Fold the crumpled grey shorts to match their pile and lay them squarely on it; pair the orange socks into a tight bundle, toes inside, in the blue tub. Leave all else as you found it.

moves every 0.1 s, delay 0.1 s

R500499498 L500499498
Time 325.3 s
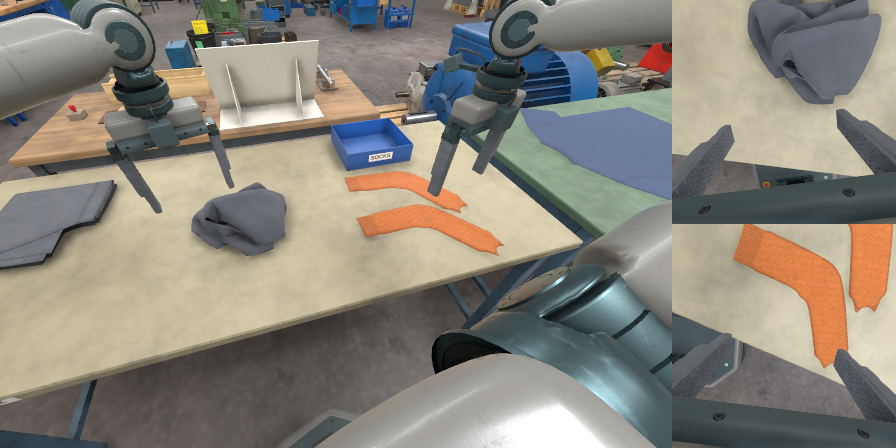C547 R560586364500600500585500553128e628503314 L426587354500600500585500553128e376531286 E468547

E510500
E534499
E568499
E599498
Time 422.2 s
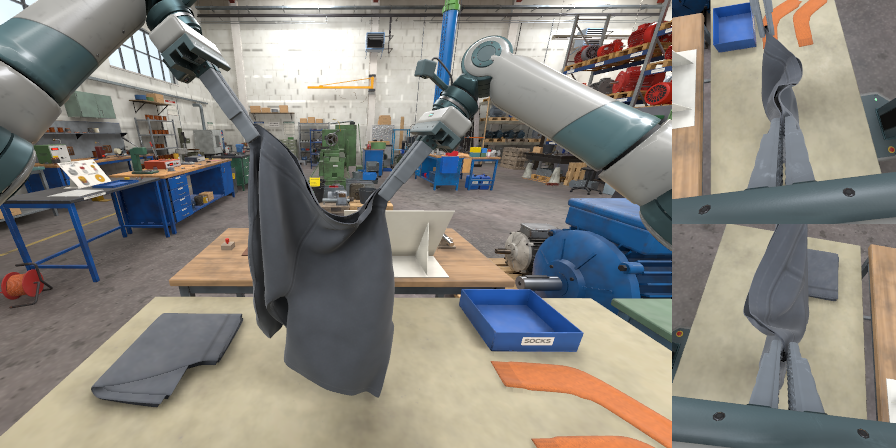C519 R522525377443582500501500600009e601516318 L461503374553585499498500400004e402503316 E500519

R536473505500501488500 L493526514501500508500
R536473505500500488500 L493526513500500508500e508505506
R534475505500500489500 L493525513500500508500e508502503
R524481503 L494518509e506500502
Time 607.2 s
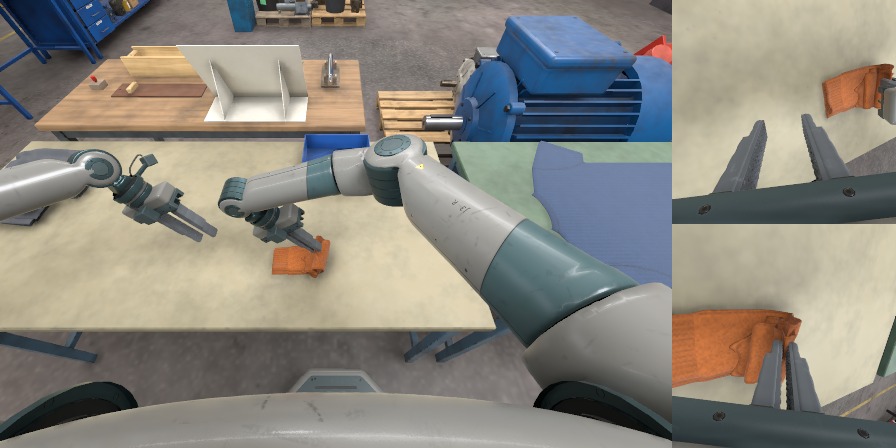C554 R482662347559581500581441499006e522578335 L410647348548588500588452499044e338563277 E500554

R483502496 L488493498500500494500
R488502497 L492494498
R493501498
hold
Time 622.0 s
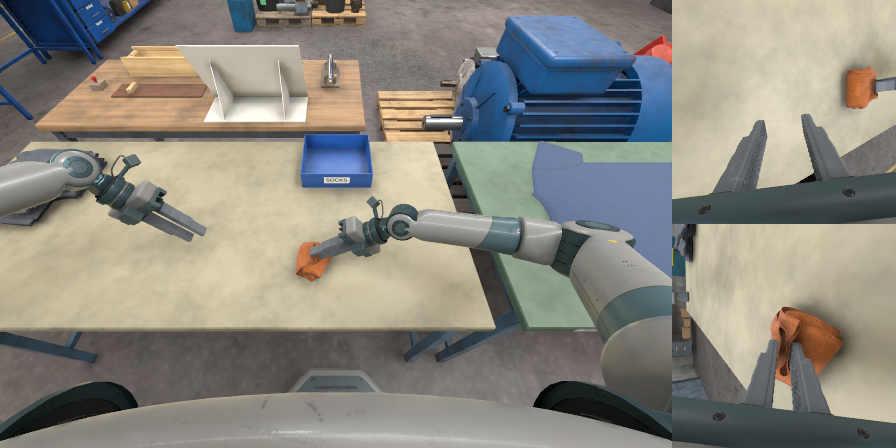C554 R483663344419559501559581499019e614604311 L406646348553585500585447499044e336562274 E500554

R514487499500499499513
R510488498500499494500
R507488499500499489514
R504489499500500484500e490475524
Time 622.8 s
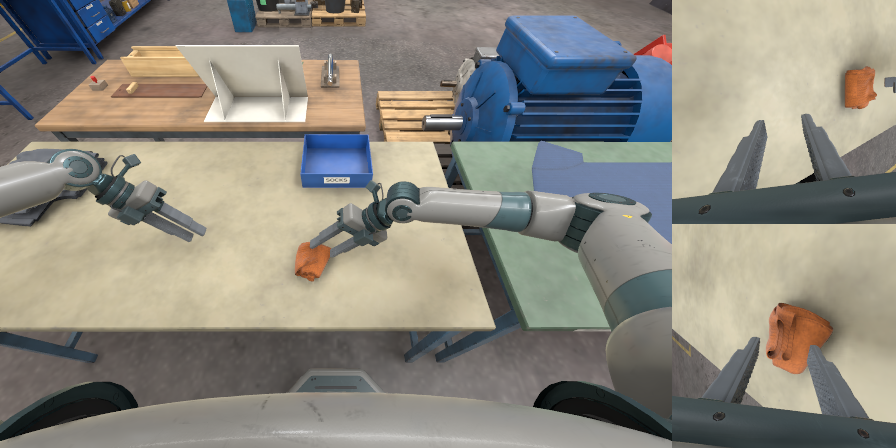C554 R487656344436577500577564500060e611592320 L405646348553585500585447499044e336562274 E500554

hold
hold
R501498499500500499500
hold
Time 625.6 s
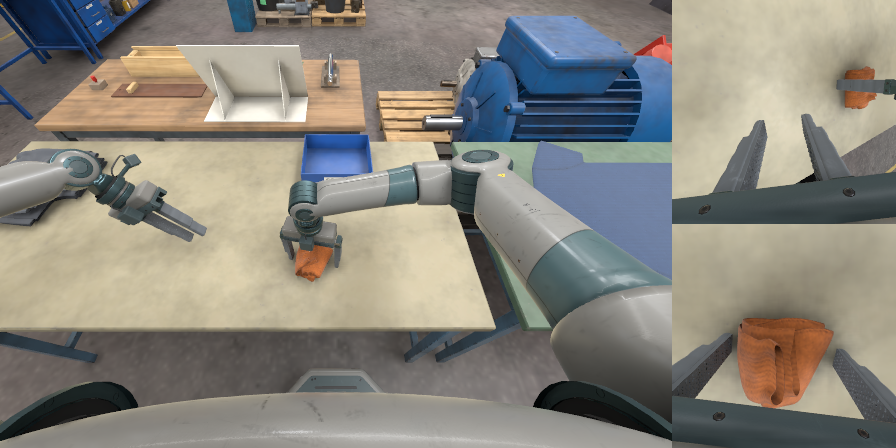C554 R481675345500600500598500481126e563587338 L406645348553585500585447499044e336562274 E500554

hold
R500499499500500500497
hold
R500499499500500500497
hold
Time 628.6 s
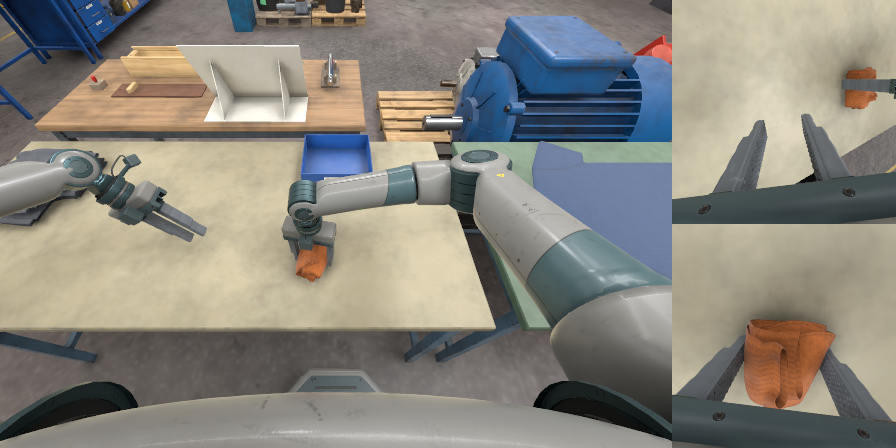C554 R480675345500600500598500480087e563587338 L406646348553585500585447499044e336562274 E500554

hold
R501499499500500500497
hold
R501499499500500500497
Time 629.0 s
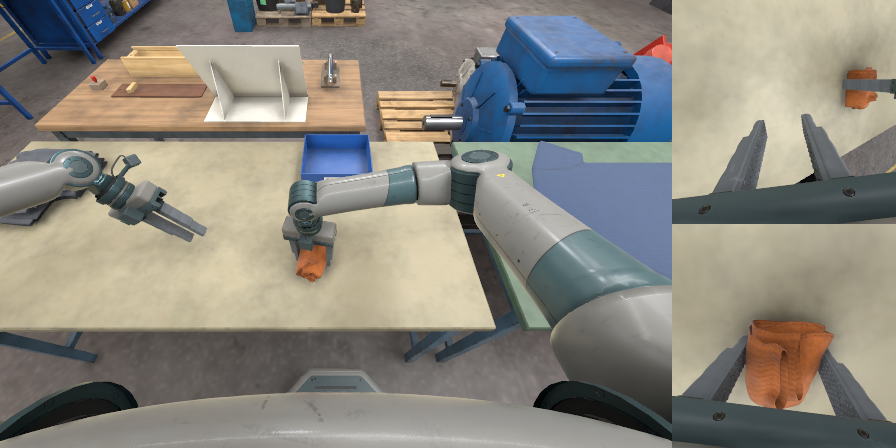C554 R480675345500600500598500481081e563587338 L406646348553585500585447499044e336562274 E500554

hold
R501500499500500500497
hold
R500499499500500500497
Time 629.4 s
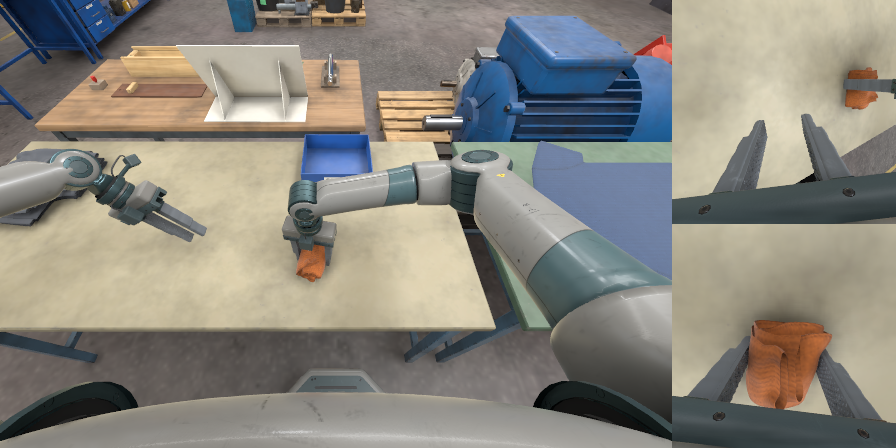C554 R480675345500600500598500481075e563587338 L406646348553585500585447499044e336562274 E500554

hold
R500499499500500500497
hold
R501499500500500500497
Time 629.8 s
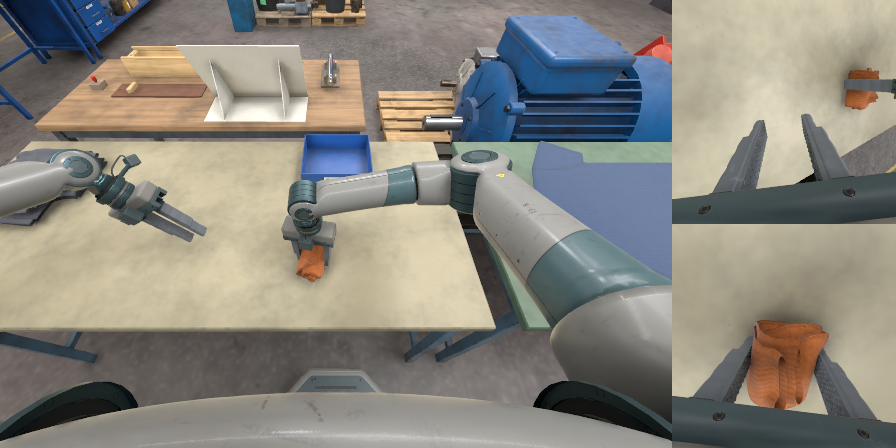C554 R480675345500600500598500480069e563587338 L406646348553585500585447499044e336562274 E500554

hold
R501499499500500500497
hold
R501499499501500500497
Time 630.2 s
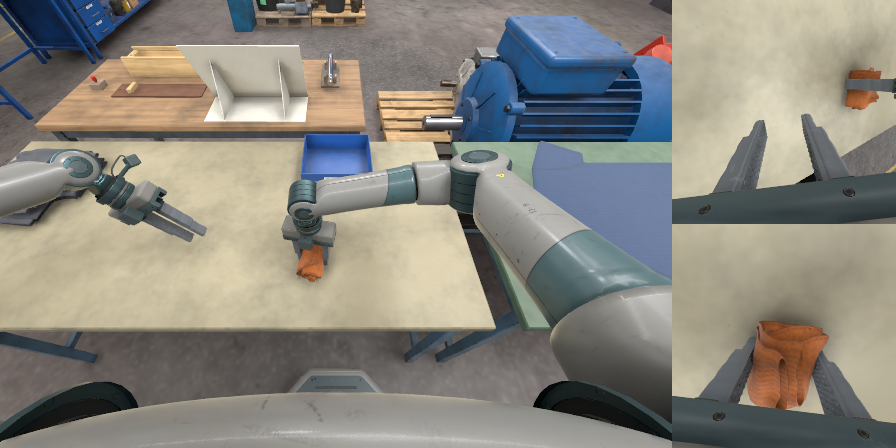C554 R480675345501600500598499480064e563587338 L406646348553585500585447499044e336562274 E500554

hold
R501499499500500500497
hold
R501500499500500501497
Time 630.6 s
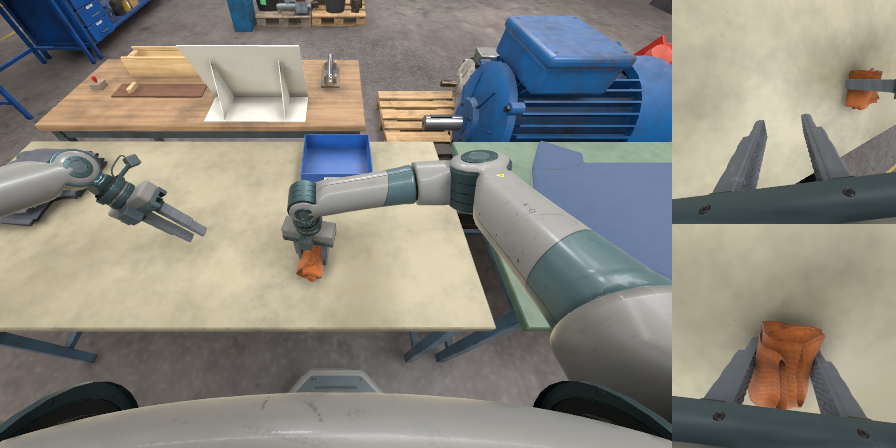C554 R480675345501600500598499480058e563587338 L406646348553585500585447499044e336562274 E500554

R500500499
R500500500500500500497
R500499500500500500500
R501499499500500500497
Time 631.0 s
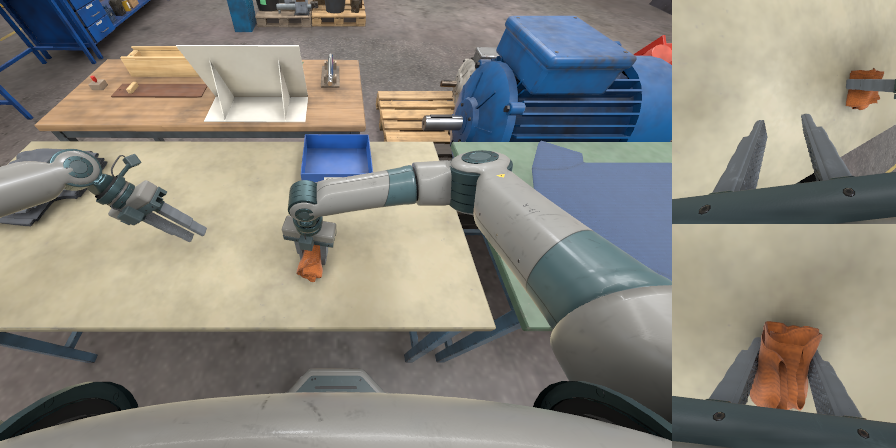C554 R480675345500600500598500480052e562588338 L406646348553585500585447499044e336562274 E500554

R501499499
R501499499500500500497
hold
R501499499500500500497
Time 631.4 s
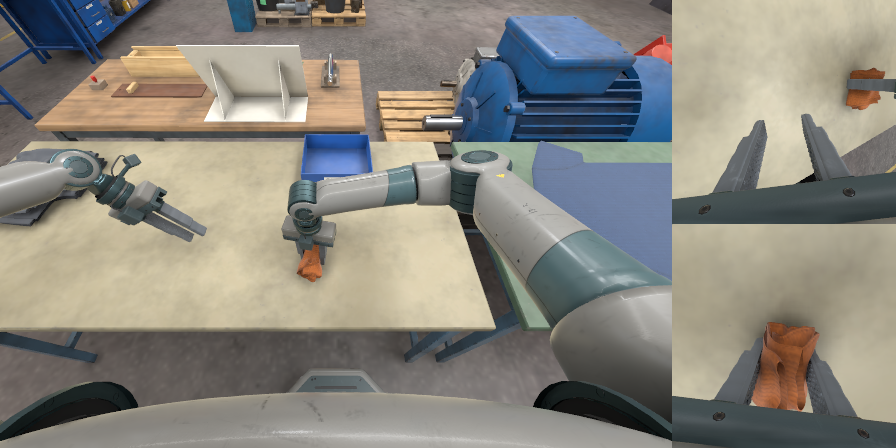C554 R480675345500600500598500480047e563588338 L406646348553585500585447499044e336562274 E500554

hold
hold
hold
R501499499500500500497
hold
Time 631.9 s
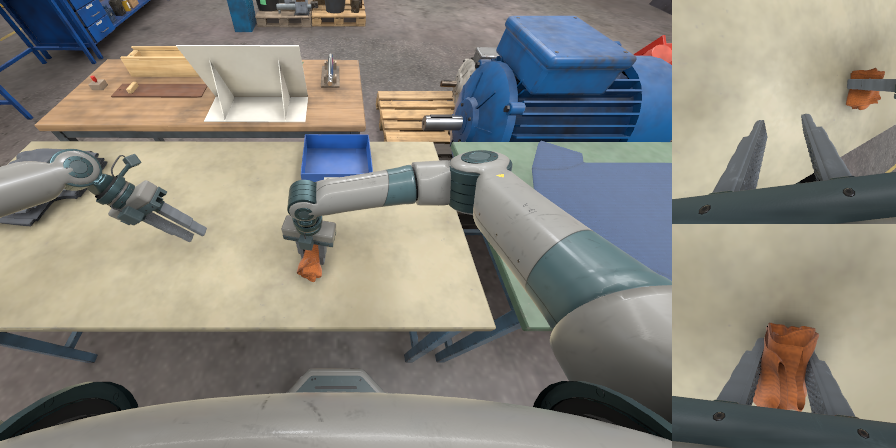C554 R480675345500600500598500480041e563587338 L406646348553585500585447499044e336562274 E500554

R501499499500500500497
hold
R501500499500500500497
hold
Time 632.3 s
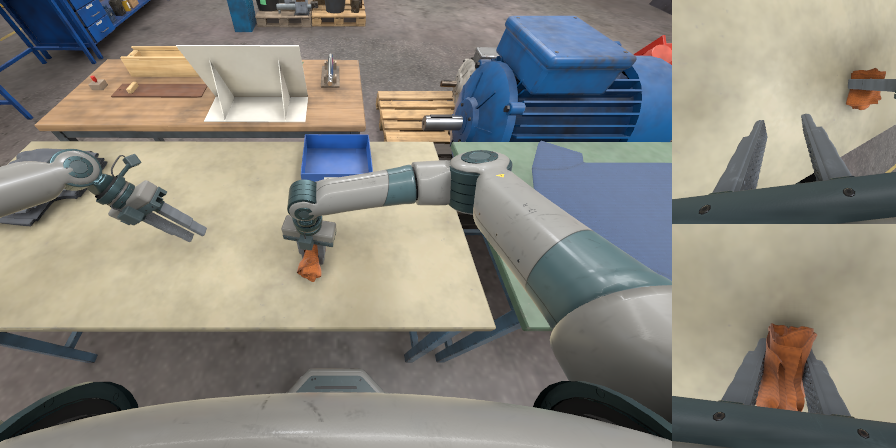C554 R480675345500600500598500480037e563587338 L406646348553585500585447499044e336562274 E500554

R501500499500500500497
hold
R501499499501500500497
hold
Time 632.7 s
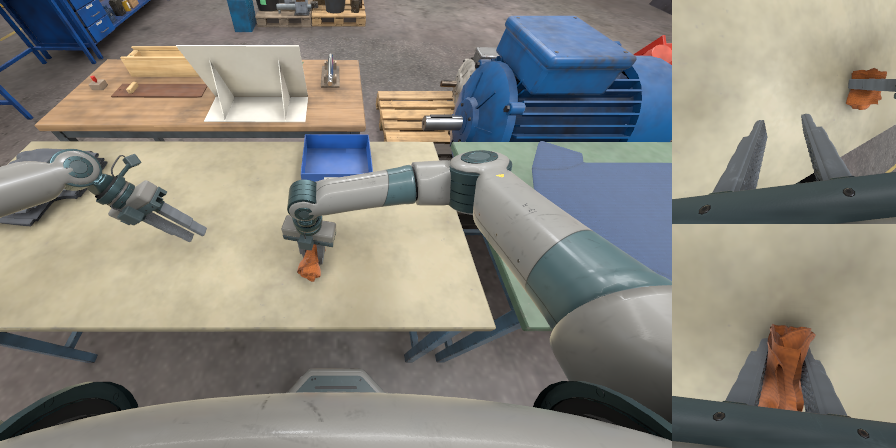C554 R480675345500600500598500480033e563588338 L406646348553585500585447499044e336562274 E500554

R501499499500500500497
hold
R501500499500500500497
hold
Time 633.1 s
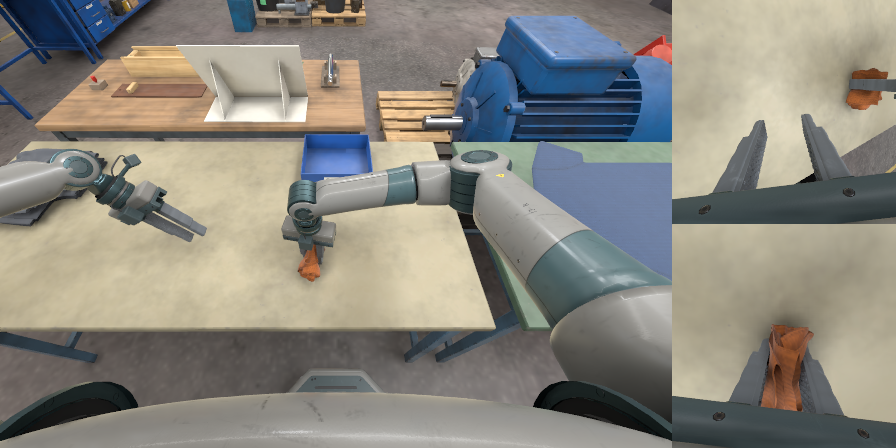C554 R480675345501600500598499480029e563587338 L406646348553585500585447499044e336562274 E500554

R500500499500500500497
hold
hold
R501499499500500501497
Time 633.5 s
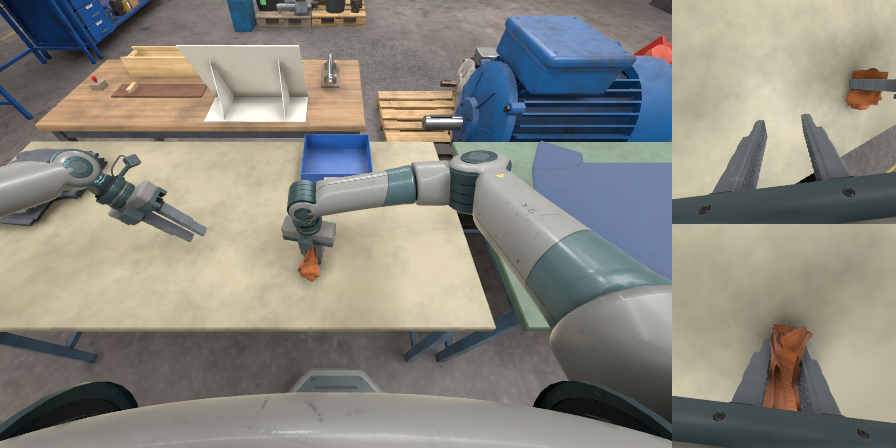C554 R480675345501600500598499480028e562588338 L406646348553585500585447499044e336562274 E500554

hold
hold
hold
hold
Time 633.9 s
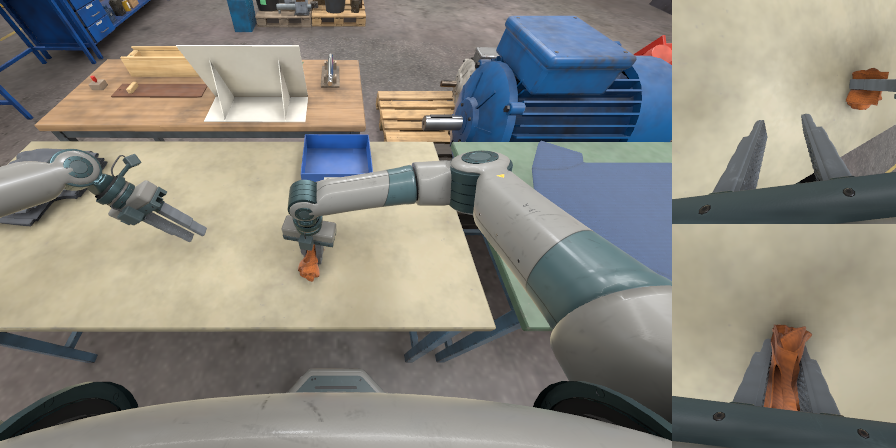C554 R480675345500600500598500480027e563588338 L406646348553585500585447499044e336562274 E500554

R501494500501500500500
R501488500501499501500
R501482501502499501500
R501479501502499502497
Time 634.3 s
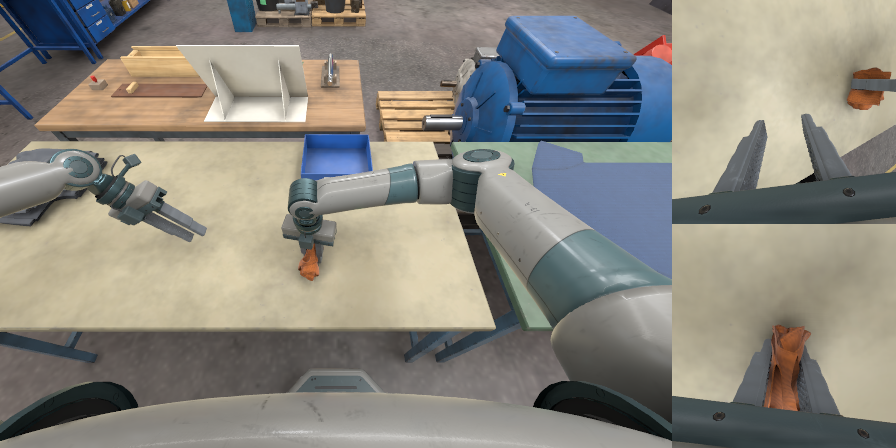C554 R480672345499600501598501481026e564586339 L406646348553585500585447499044e336562274 E500554

R501476502
R502474503501499502497
R502473506502498503500e508482505
R504472511503497503500
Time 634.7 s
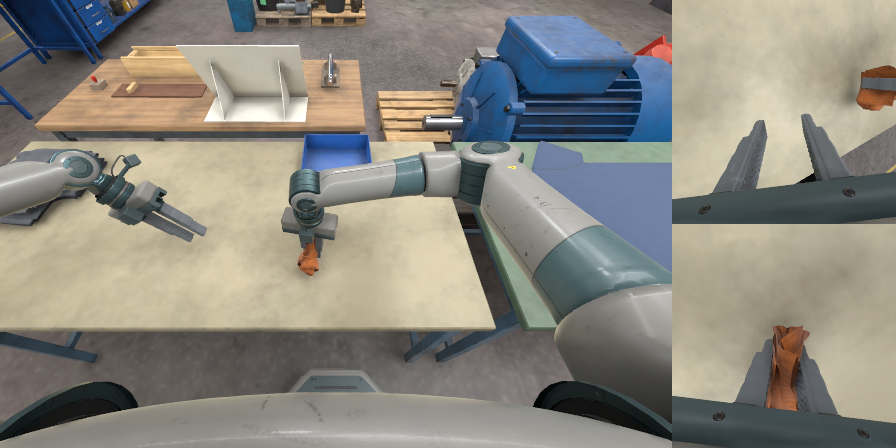C554 R481665346497600503598503482024e566582340 L406646348553585500585447499044e336562274 E500554

R506470518504497504500
R508469526504497504500
R510467533504497504500
R512465540504496504500
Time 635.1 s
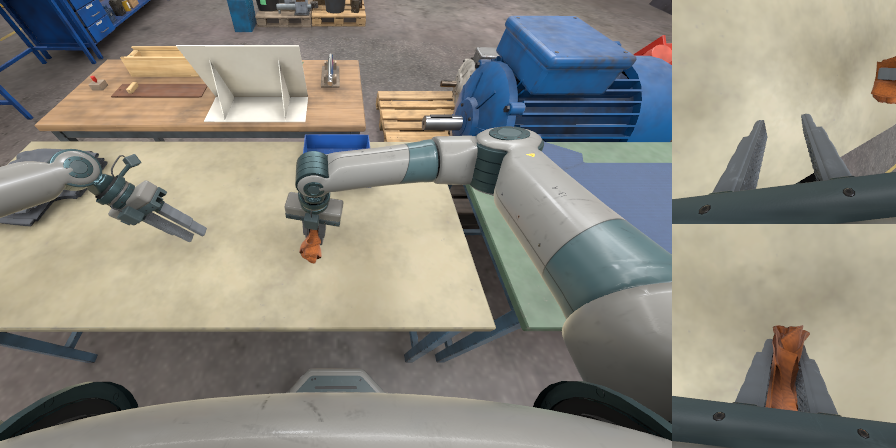C554 R482655354493600507599508486024e571575341 L406646348553585500585447499044e336562274 E500554

R514464546505496504500
R514464547505497504500
R511473535504498503500e513483501
Re506489501
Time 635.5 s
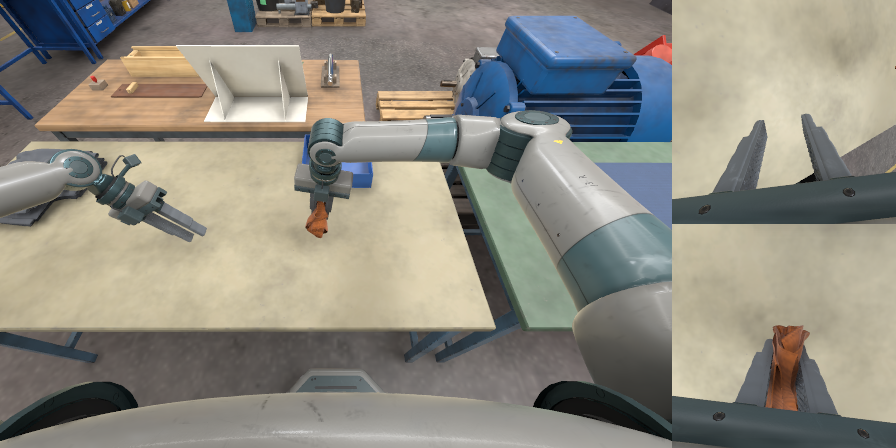C554 R486644369488599511599513490024e577569342 L406646348553585500585447499044e336562274 E500554

R503493507
hold
hold
hold
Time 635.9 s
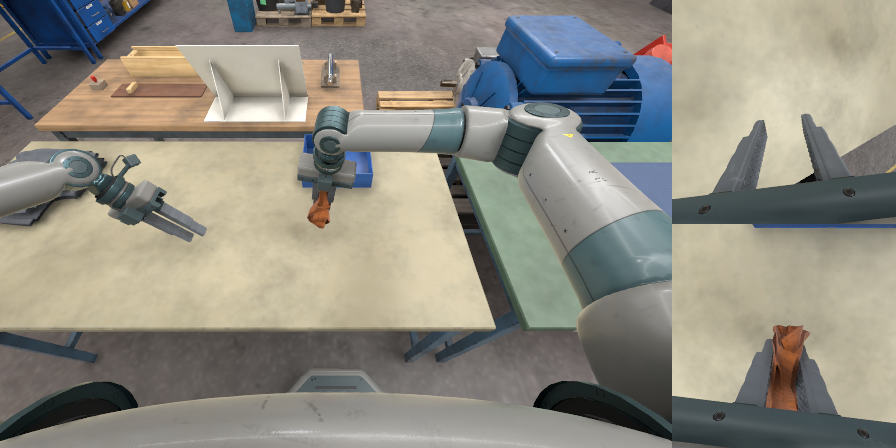C554 R487643370488599512599513490024e578567342 L406645348553585500585447499044e336562274 E500554

hold
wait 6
B505500500
B516500500
B528500499
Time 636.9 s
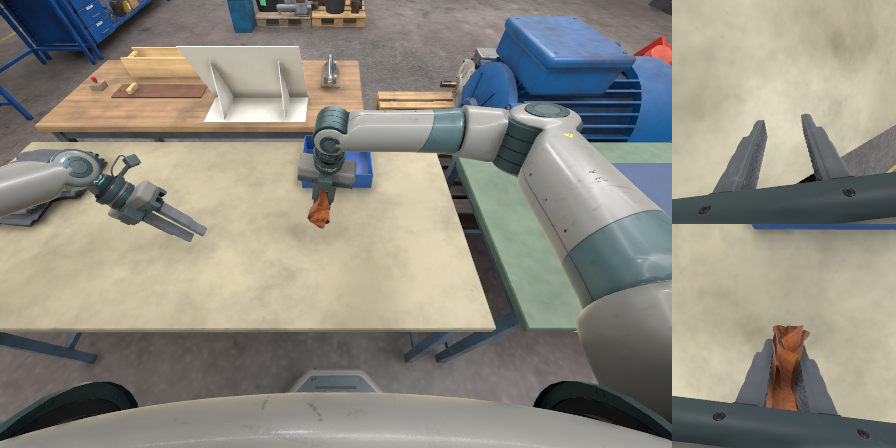C554 R487642371488598513599514490024e578567343 L406645349553585500585447499044e336562275 E500554

B536500499
B538500499
B534500499
B524500499
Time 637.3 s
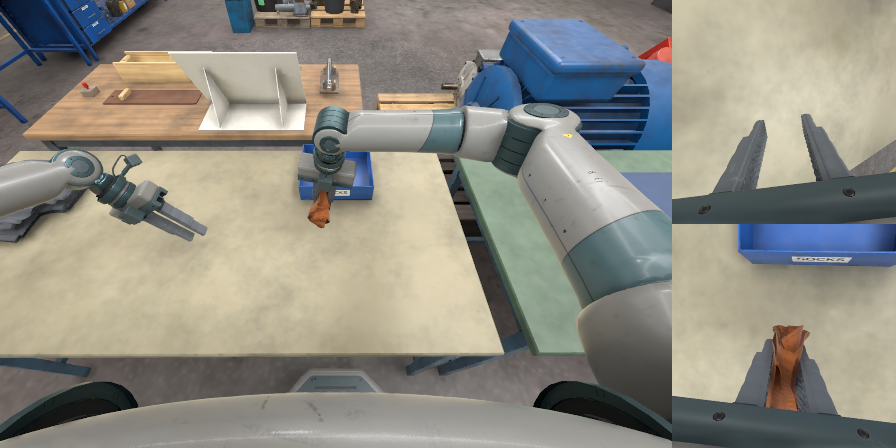C555 R487644370488599512599513490024e577567340 L406646347553585499585447499044e336562273 E500554

B511500500
hold
hold
hold
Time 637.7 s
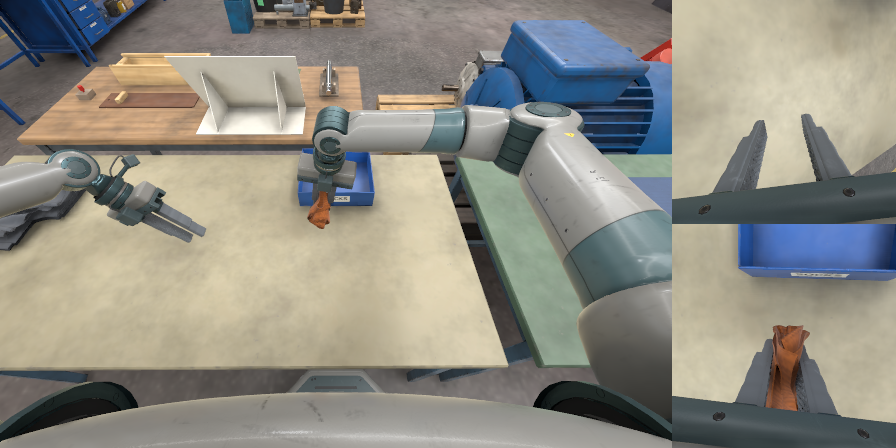C554 R487642370488598513599514490024e578567342 L406645348553585500585447499044e336562274 E500554

hold
hold
hold
hold
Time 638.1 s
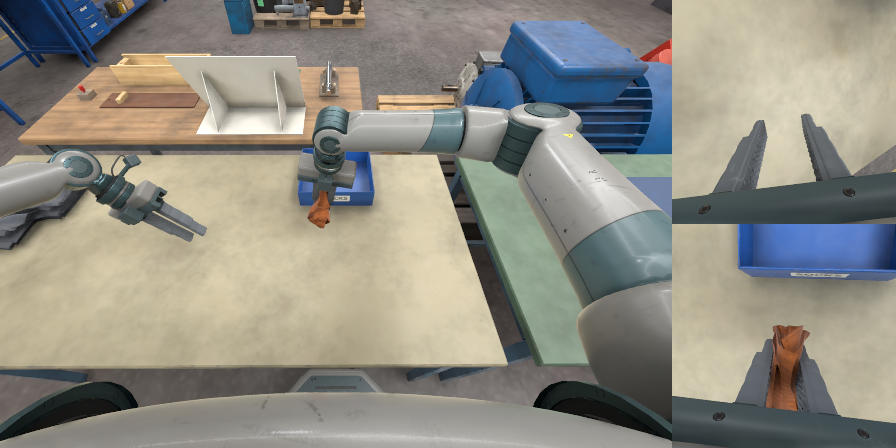C555 R487643370488599512599513490024e578567341 L406646348553585499585447499044e336562274 E500554

hold
hold
hold
hold
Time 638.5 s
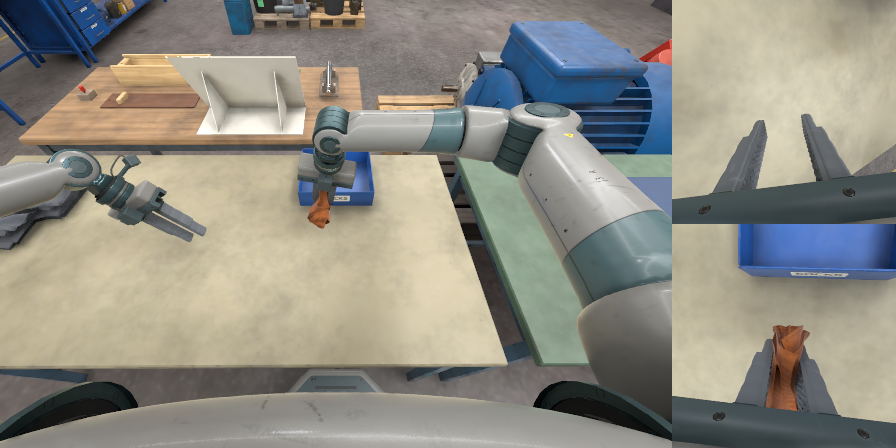C554 R487643370488598512599513490024e578567342 L406645348553585500585447499044e336562274 E500554

hold
hold
R502494514501499503500
R502488529502498506500 L501499499
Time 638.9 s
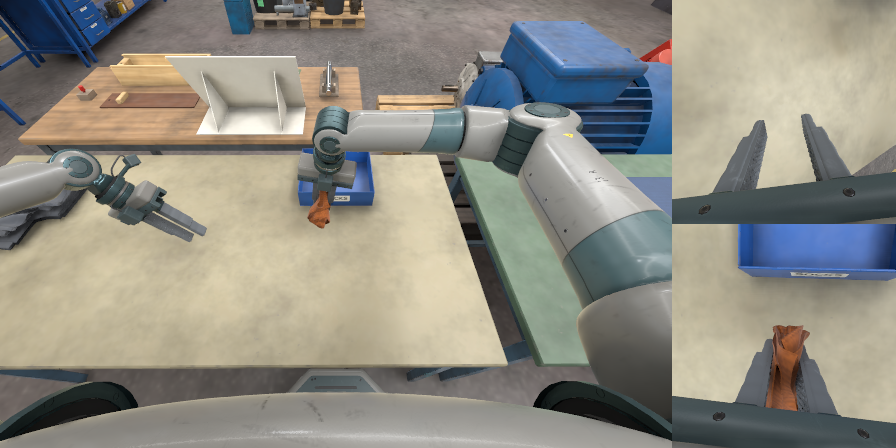C554 R487643371487598512599514491024e578567342 L406645348553585500585447499044e336562274 E500554

R503486542503497508500
R503486545504497509500
R503488545505497509500
R502489543505497510500e505501499
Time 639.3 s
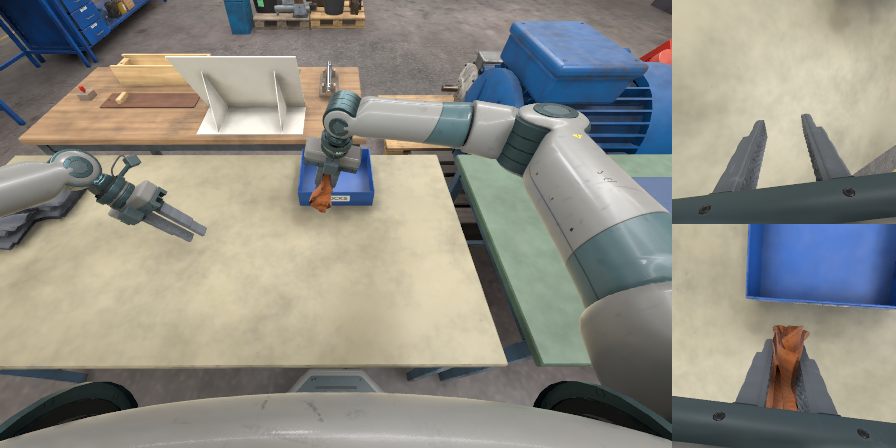C554 R487638387477596515597524495024e580567341 L406646348553585500585447499044e336562274 E500554

R501492542505497510500
R500494541505497510500
R499497540504497510500
R499501540503497511497
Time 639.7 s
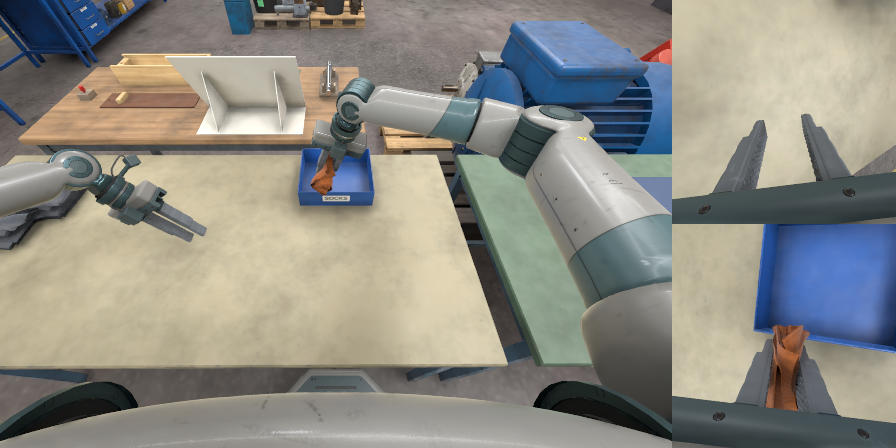C554 R487637399467593518594533499024e581569341 L406645348553585500585447499044e336562274 E500554

R498505540503497511500
R498508540503497512500
R497511537502497512500
R498513534502498512500
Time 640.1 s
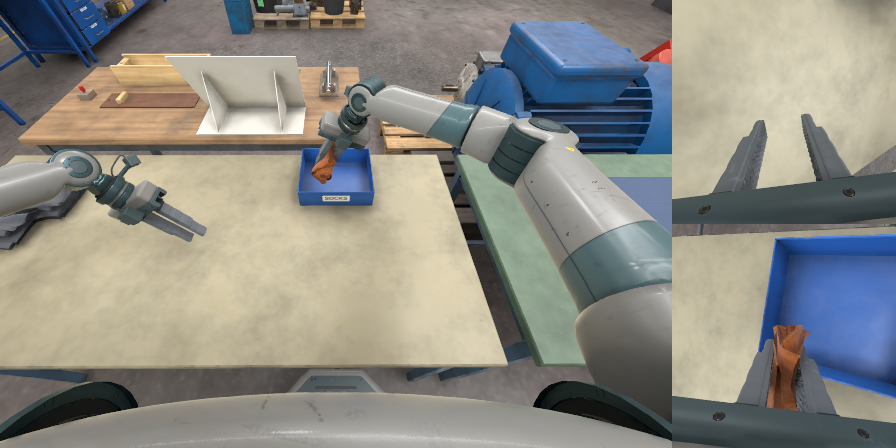C554 R486639412455588518589545503023e578575340 L406645348553585500585447499044e336562274 E500554

R498515527502498512500
R498516521503498511500
R498518513502498509500
R499519507502499506500
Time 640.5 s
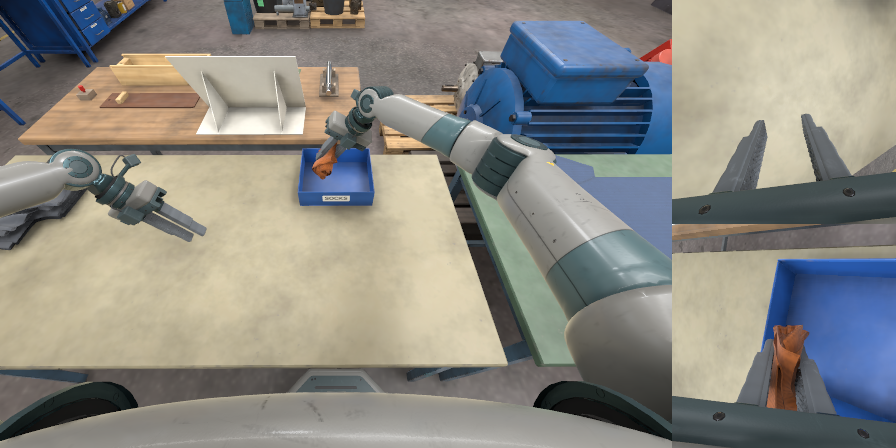C554 R485645419445581518583555506023e574582339 L406645348553585500585447499044e336562274 E500554

R500521503501500505500
R500522502501500504500
R499525501
R499526501501499503500e484514497
